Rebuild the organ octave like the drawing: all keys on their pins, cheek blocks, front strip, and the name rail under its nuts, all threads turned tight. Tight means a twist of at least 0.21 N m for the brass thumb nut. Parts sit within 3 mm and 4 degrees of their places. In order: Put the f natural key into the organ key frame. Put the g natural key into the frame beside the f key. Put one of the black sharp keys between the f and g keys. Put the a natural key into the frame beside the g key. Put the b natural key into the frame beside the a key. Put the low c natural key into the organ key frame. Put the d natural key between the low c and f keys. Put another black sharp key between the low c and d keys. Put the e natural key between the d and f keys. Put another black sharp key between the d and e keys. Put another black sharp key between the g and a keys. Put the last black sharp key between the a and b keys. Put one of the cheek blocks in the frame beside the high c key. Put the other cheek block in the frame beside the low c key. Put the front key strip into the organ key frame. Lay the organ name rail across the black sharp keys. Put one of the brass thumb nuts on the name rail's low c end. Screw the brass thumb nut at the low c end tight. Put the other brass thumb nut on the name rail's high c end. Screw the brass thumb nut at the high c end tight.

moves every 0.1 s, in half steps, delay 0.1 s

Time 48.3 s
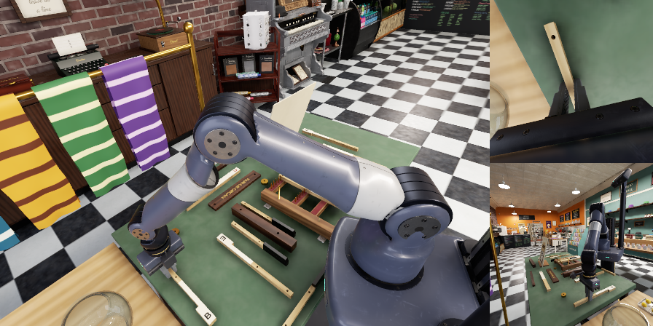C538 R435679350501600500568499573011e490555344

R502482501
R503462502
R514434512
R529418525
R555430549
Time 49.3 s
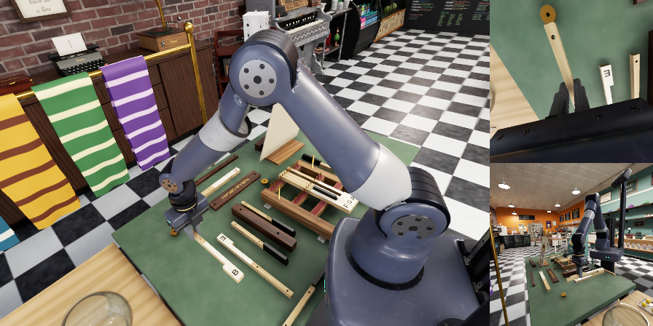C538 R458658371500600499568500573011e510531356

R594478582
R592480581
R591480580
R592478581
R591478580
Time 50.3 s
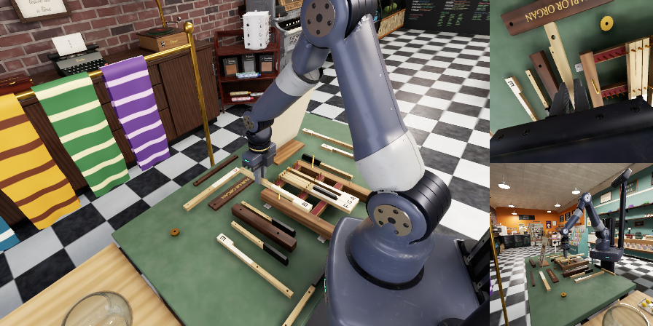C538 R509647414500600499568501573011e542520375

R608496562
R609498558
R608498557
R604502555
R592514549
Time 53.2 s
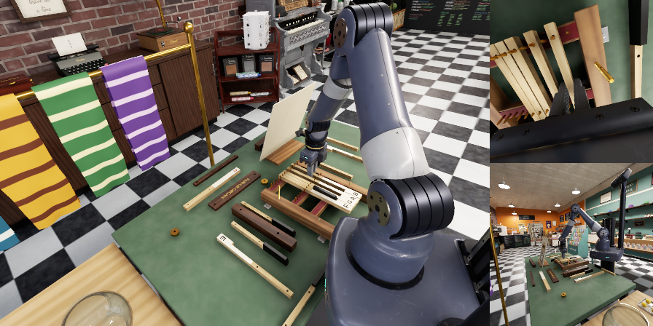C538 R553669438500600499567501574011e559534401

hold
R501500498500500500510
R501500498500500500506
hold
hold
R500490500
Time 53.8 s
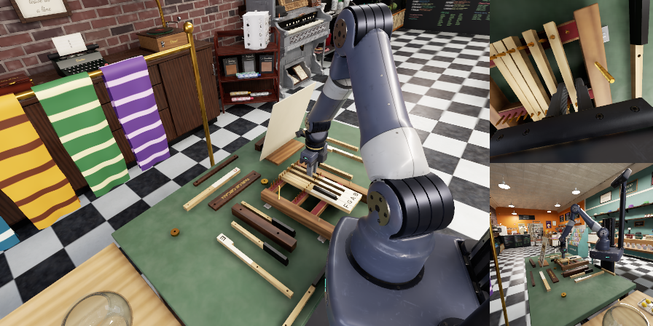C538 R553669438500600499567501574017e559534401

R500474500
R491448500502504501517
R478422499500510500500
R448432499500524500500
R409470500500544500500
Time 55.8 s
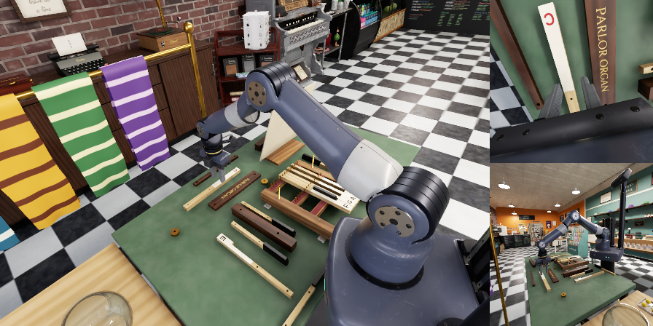C538 R462670440501600499576498436034e510561393

hold
R500498500
R500498500502500501500
hold
R503498499500500500500
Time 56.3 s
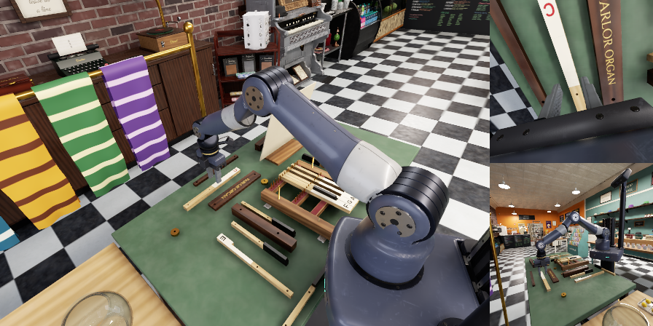C538 R460670440501600499574499433034e510561393

R503508499
R505524498
R505532498
R505532498
R503522499500502500466
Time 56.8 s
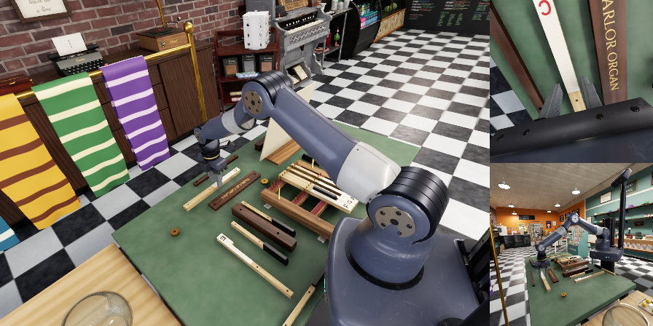C538 R461676440501600499574499433034e509565394

hold
hold
hold
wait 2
R500490500
R500474500
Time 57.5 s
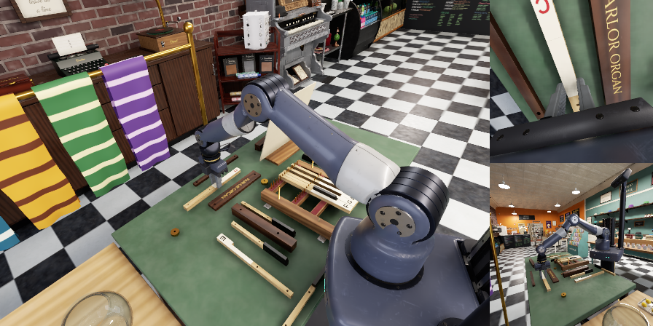C538 R461677440501600499574498433021e509565394

R510448499500502500500
R525422496500508500500
R554420493500522500500
R592442491500538500500
R613468490500546500500
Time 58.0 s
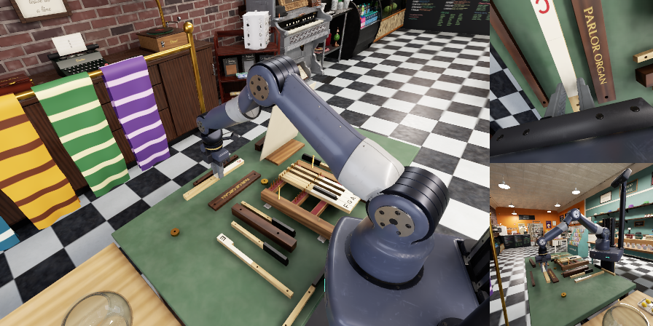C538 R469661439501600499565499424021e517548391

R622476490500550500500
R623478488500552500500
R623480488498552499500
R619480488499550497500
R620480489501548498500
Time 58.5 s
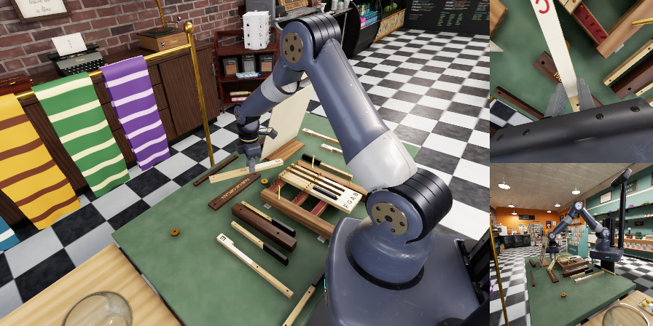C538 R502655436500600499522499403021e536532389

R623480488500550500500
R620480489498550499500
R620480489499550497500
R623480488501550498500
R621480487500550500500
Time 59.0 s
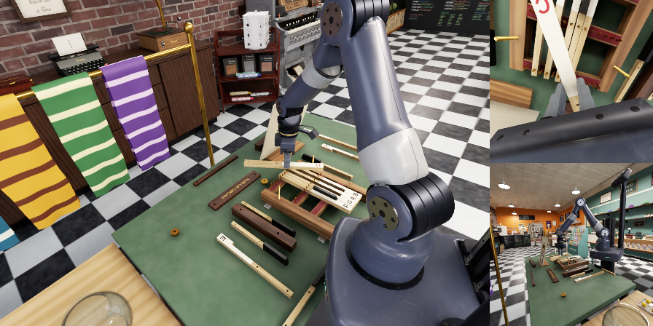C538 R535650433500600499474499403021e554522385

R620480489500550500500
R611488490499546497500
R593502492499538497500
R567524494499528497500
R540546497501516498500
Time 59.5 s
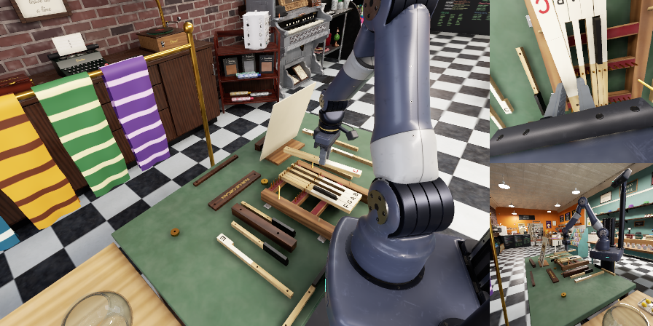C538 R565648431500600499437499423021e568520384

R519552499500506500500
R504540500500502500500
R500522500
R498508499
hold
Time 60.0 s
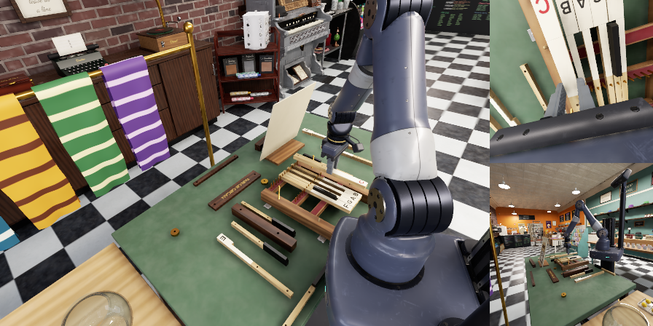C538 R568658430500600499433499426021e569524391

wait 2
R500500500
R500502500
R500508500
R499514497
R499522497
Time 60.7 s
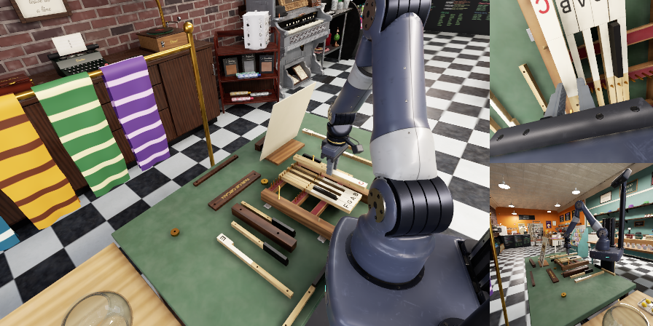C538 R568659430500600499433499426021e569526392

R500526500
R500524500
R501520498
R499510497
hold
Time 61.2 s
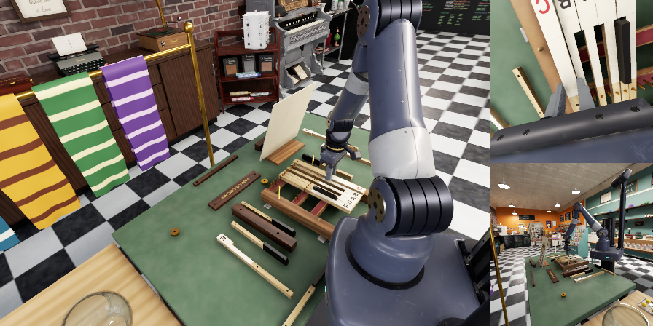C538 R568666430500600499433499426021e569529397

hold
R501500498
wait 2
R501500498500500500510
R501500498500500500506
hold
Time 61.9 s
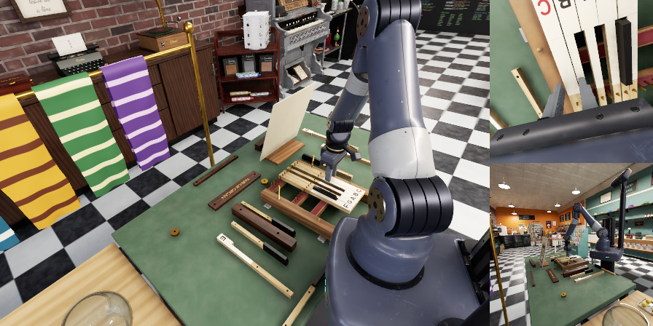C538 R568666430500600499433499426030e569529397

hold
R498492499
R498474499
R494450494500490500500
R483428486500474500500
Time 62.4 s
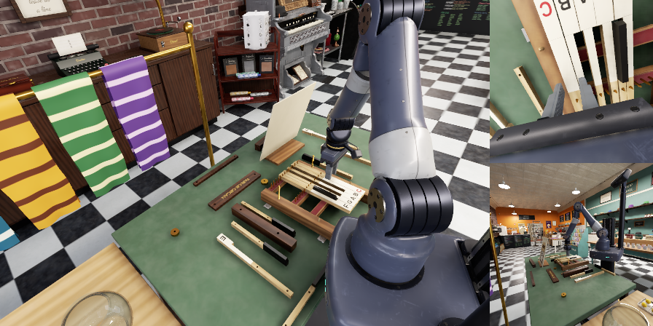C538 R568660430500600499435499424027e569525392

R465434476500450500497
R446462461500422500500
R432486453500404500500
R429494451500398500500
R429494451500398500500
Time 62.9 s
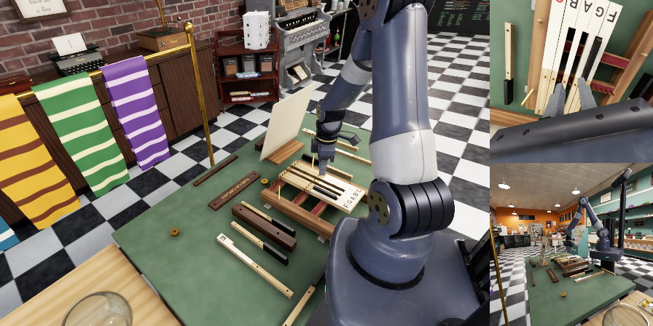C538 R553650420501600499503499400024e561517380

R430494450499398502500
R430494450499398502500
R430494452500400500500
R430494452500400500500
R430494452499398502500
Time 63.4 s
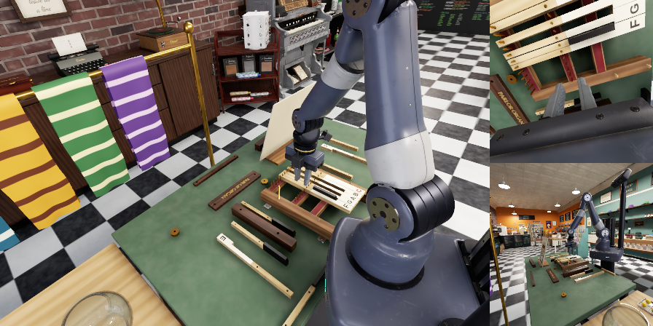C538 R534648406501600500585499447024e552515371

R434496454497404501500
R439496457498410499500
R448496462499424502500
R457496470499438502500
R470496479499456502500
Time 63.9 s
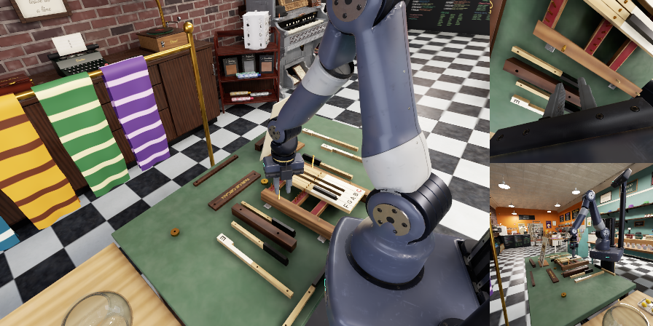C538 R518647395501600500598499522024e545514365

R480498487500472500500
R490498492500484500500
hold
hold
R500500500
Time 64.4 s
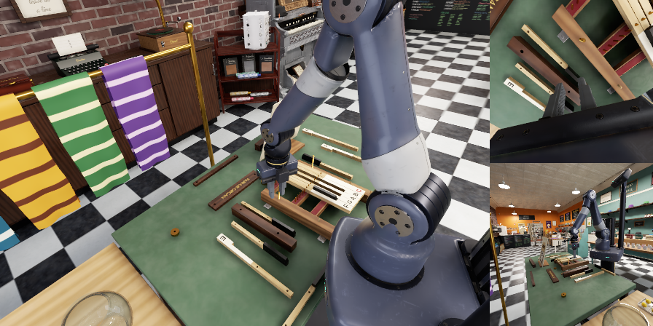C538 R516647393501600499593499536024e543514364

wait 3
R502500501
hold
R502500501
hold
hold
B499499500
B495494496
B487486489
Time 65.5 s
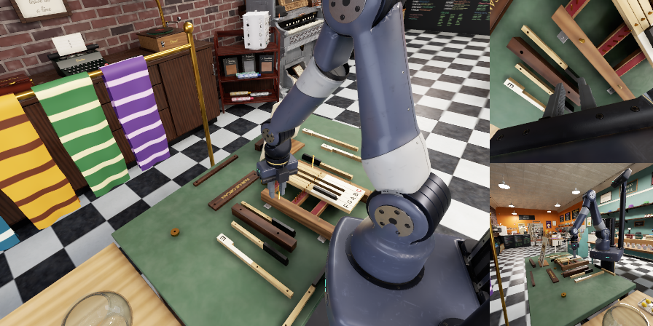C538 R517647394501600500594499535024e545514365

B478476482
B469467476
B463460471
B461457468
B459456467
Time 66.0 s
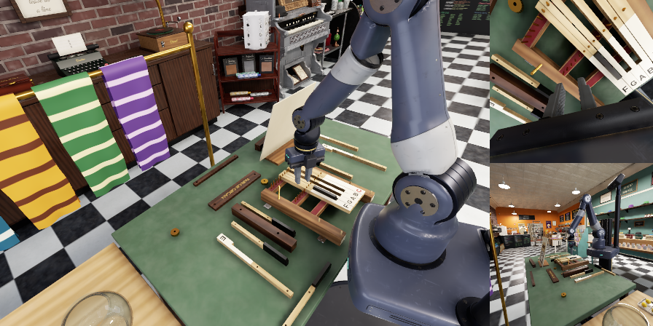C538 R546647412501600499597499526024e570514380

B461458469
B465463472
B471469476
B478477482
B488487490
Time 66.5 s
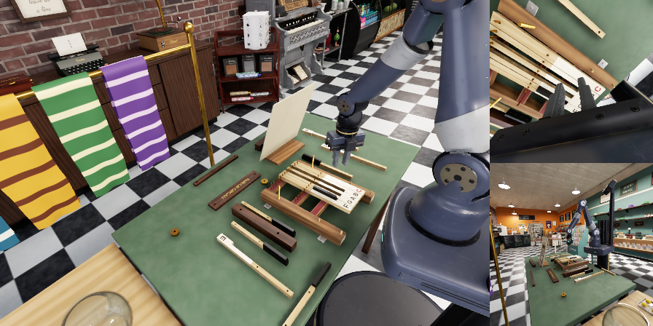C538 R577647428500600499599500517024e598514394

B497493495
B502488493
B502475485
B502460476
B502449469
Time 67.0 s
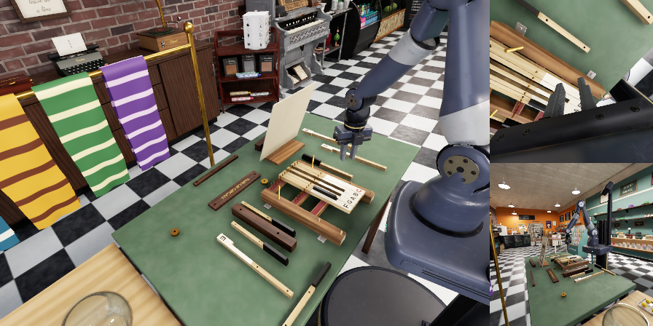C538 R586647440501600500599499512024e606514405

B502443465
B502441463
B503442464
B503449468
B502457473
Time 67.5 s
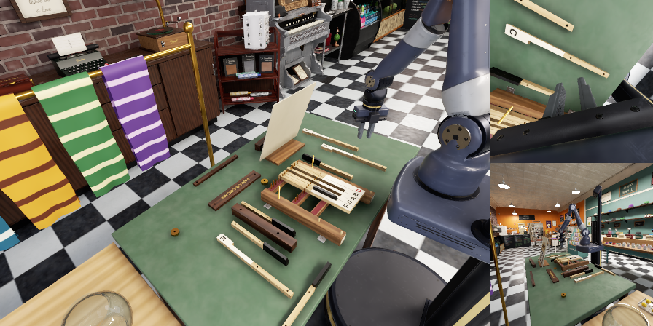C538 R614647473500600499600500498024e628514435

B501470481
B501484489
hold
hold
hold
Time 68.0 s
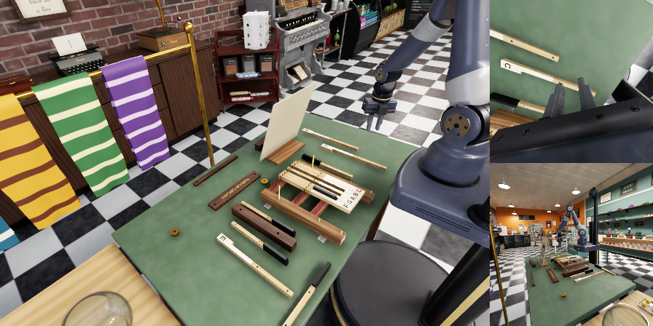C538 R622647481500600499600500494024e635514443

hold
hold
hold
hold
R494508499500490500500
R484520499500478500500
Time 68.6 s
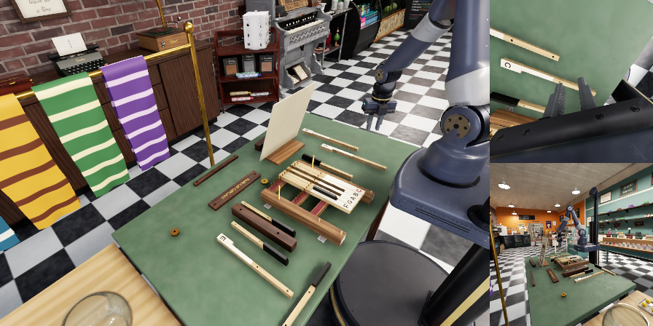C538 R622648481500600499600500495024e635515444

R468538495500460500500
R456556494500442500500
R446566495500430500500
R444566495500426502500
R452560494500434502500
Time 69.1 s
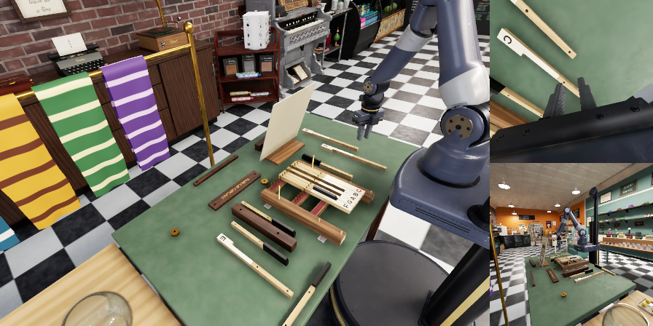C538 R611661480501600499590500544024e622525455

R464546495500450502500
R474530496500466500500
R486516499502480500500
R494508497
R500502498500498502500
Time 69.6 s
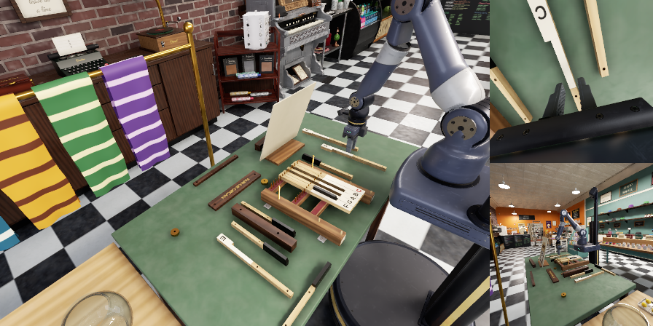C538 R603671479501600500568500573024e615531459

hold
R502498500
R500500500
R500514500
R500530498
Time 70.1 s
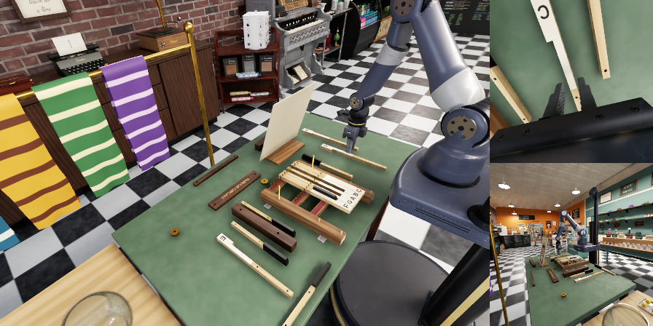C538 R603672479500600499568501574024e615532460

R502534498
R502528498500500500476
R500514500
R500504500
hold
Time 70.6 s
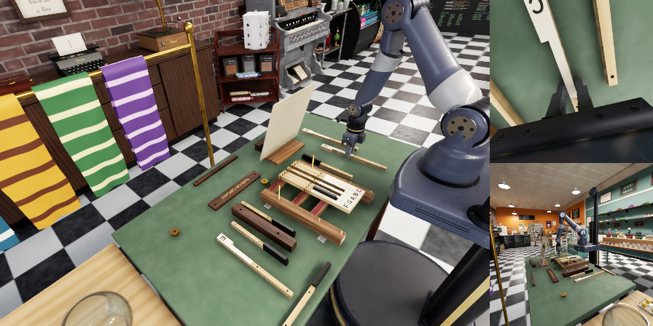C538 R603679479500600499568501574012e612537464

R502496498
R502482498
R500462500
R498430496500496500500
R495402490500490500500
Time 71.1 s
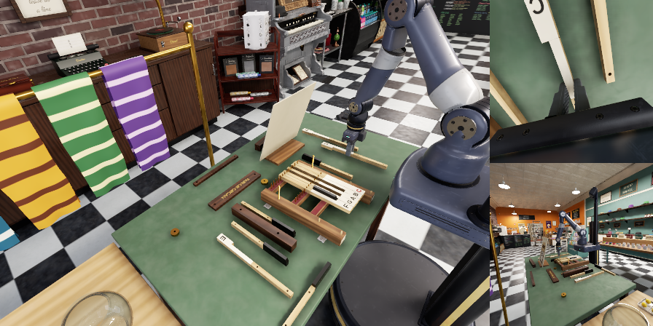C538 R603673479500600499567501574012e616530458

R482388476500474498500
R467394459500454498500
R451426438498430500500
R439458420498410500500
R431482412498400500500
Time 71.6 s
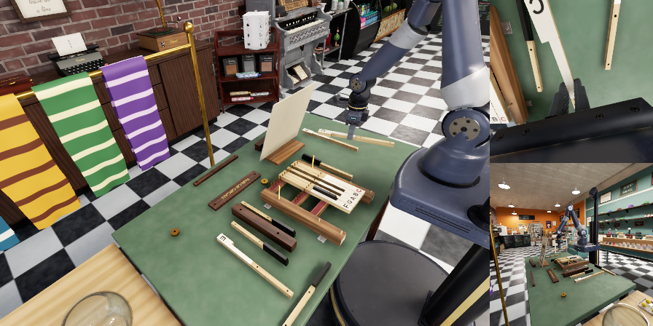C538 R594648468501600499529500596012e620515435

R429496412498400502500
R429500412498400502500
R429500410500398502500
R431500412500400502500
R429500412498400500500
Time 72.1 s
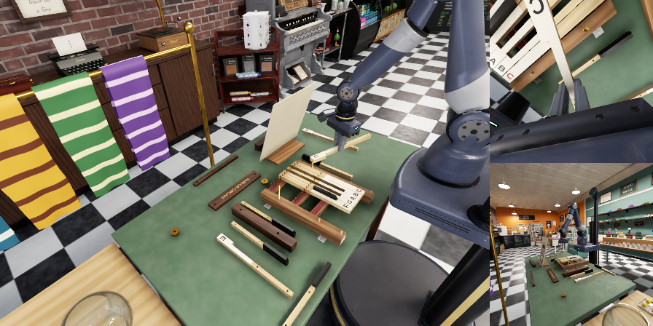C538 R575646444501600500439500579012e612514423

R429502412498398500500
R429502412498398502500
R429500412498400502500
R429500412500400502500
R433500416500404500500
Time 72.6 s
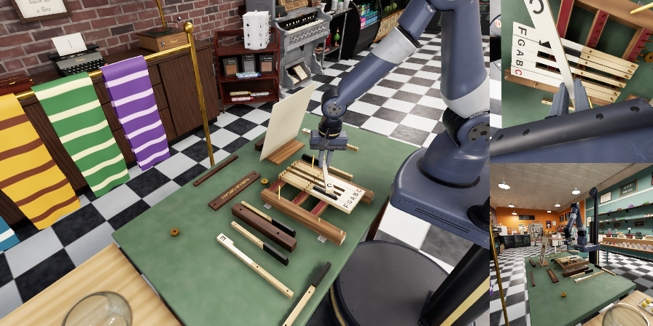C538 R556646420501600500400501495012e602518411

R439502420498410500500
R449512435498424502500
R460524448498440502500
R473544468500462500500
R487556485500480500500
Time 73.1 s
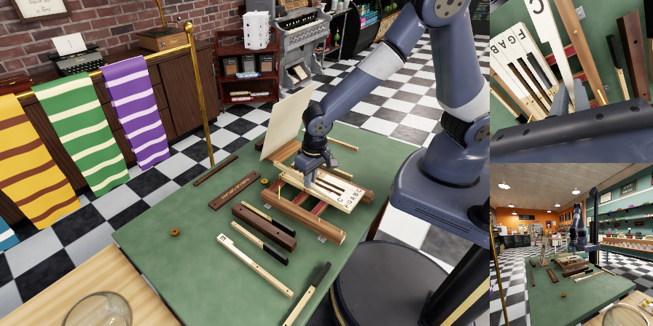C538 R541650401501600500428501430012e591525403

R497550494
R500532498
R502514500
hold
hold
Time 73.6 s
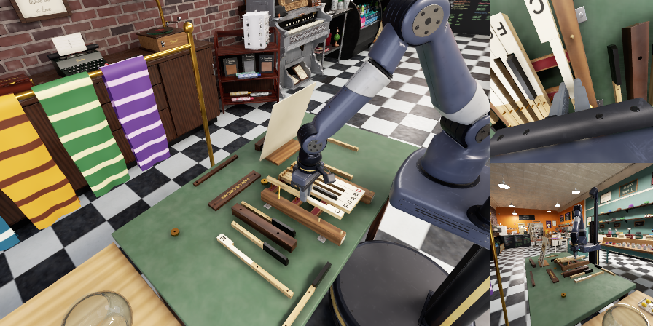C538 R540660400501600500432501426012e586529402

hold
hold
hold
R502498502
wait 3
R504500500
R504502498
R504510498
R504518500
R502526502
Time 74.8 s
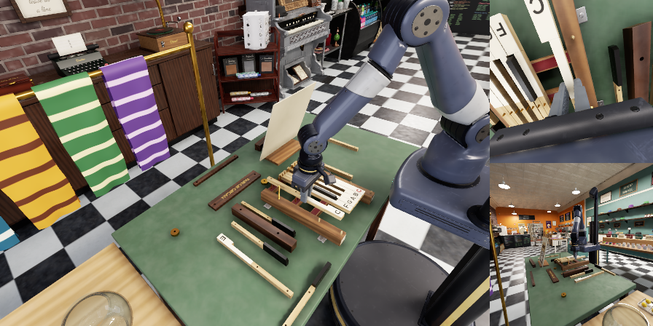C538 R541661400501600500432501426012e585531402

R502530502
R502528500
R502522500
R502512500
hold
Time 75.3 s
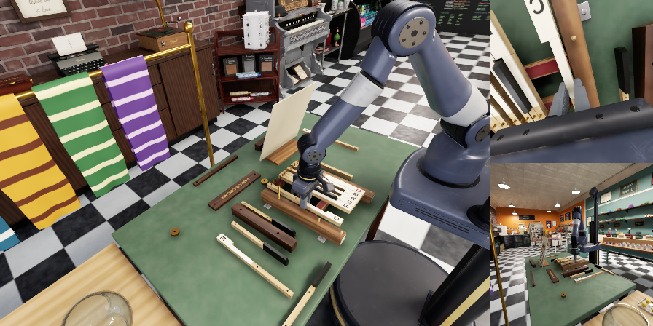C538 R541669400501600500432501426012e580535402

hold
R502498500500500500510
R502498500500500500506
hold
hold
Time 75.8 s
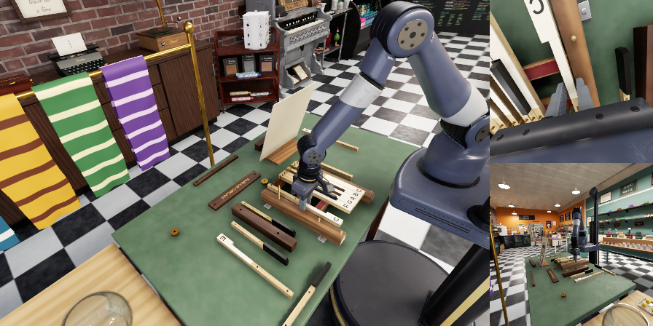C538 R541669400501600500432501426018e581535402

R502490500
R502472500
R505446508500506500507
R512420519500516500500
R528430547500538500500
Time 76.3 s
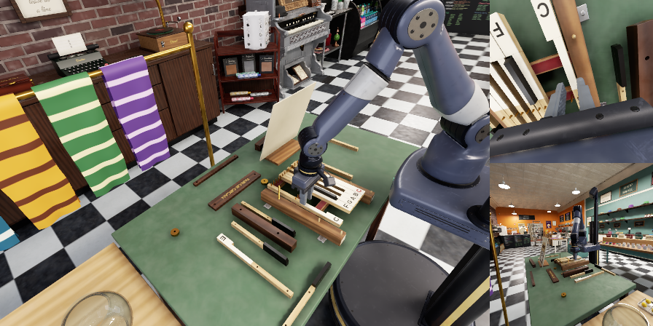C538 R542658402501600500428501430025e588528403

R547472580500568500500
R561506604500590500500
R563518608500594500500
R563520608500594500500
R567520610500596500500
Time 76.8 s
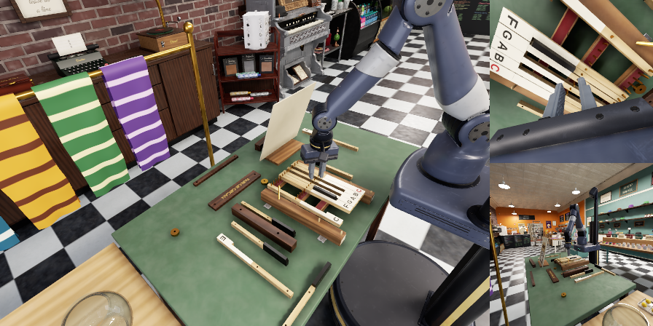C538 R557657428501600499400501503025e595523419

R567520608502594500500
R567522610502594498500
R565522610502594498500
R565520610502594500500
R567520612502596500500
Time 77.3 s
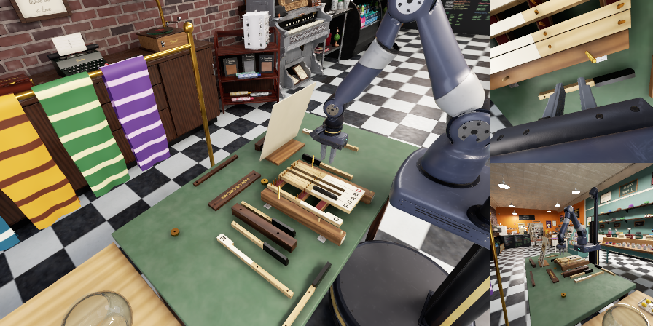C538 R574663457500600499440501580025e601526439

R567522612500598500500
R563520610500594500500
R563520608500592498500
R563520604502590498500
R556518591502580498500
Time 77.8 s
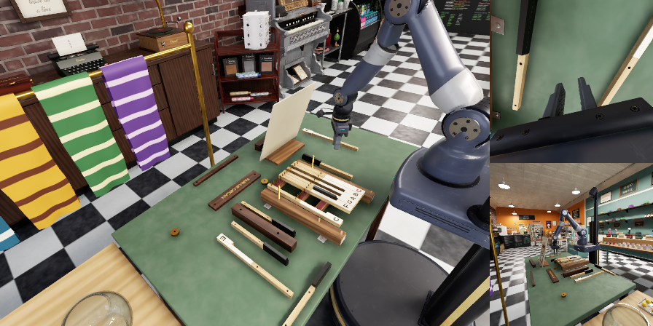C538 R591668487500600499526501597025e611532459

R546514578500568500500
R535510561500552500500
R526508542502536498500
R518504526502524498500
R509502515502514500500
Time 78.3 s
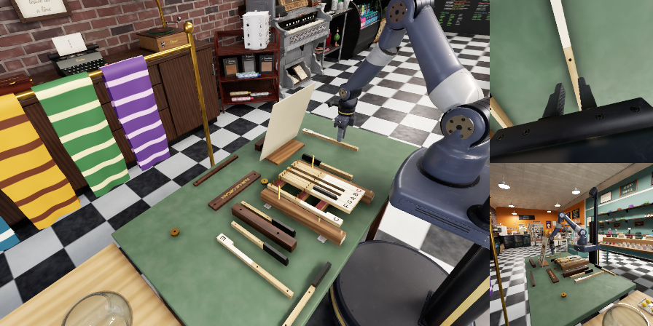C538 R600671502501600499566501575025e618537467

R503500506
hold
hold
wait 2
R500498496
R498500496
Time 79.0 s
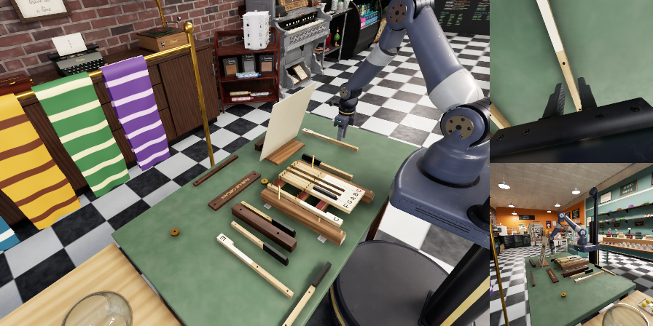C538 R601671503500600499568500574025e618537468

hold
hold
hold
R500514498
R500530498
R500534498
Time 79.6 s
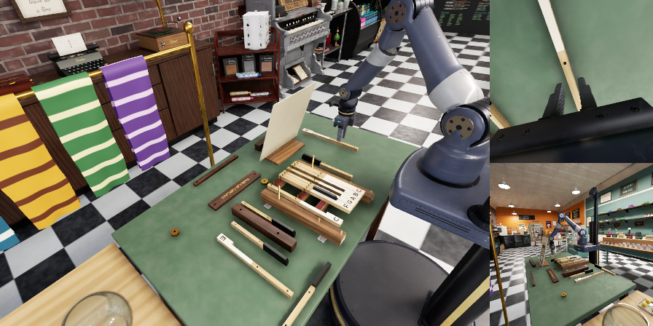C538 R600674502500600499568500574025e617540469

R500528500500500500475
R500516500
hold
hold
R502496498
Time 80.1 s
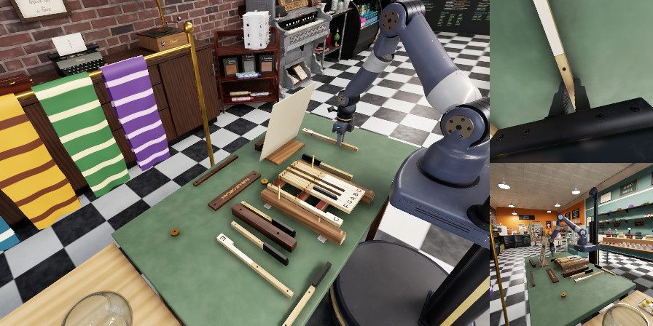C538 R600679502501600499568500574012e616543471

R502480498
R502458498
R512426495
R529402488
R554398477500498500500
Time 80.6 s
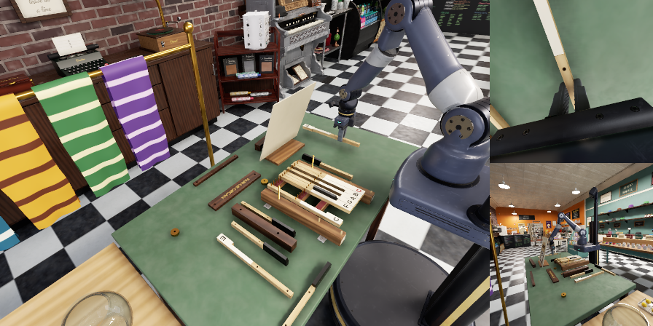C538 R602667502500600500567500574012e621532463

R571408464500494500500
R547428444498472500500
R508444424498444500500
R457470418500422498500
R419490415500406500500
